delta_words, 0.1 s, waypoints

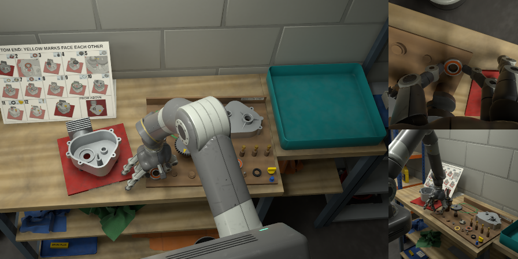R -75 1407 731, 0 100 0, -95 0 -30, 41, tips 0 -34 175, 30 106 171, 0 30 177, -30 106 171. Base. Camera 1441, 4 84 54, 100 -4 0

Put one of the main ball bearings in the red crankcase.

R up 4 cw 1 close 14t500515496i500491504m500480494r500491504 B500500500
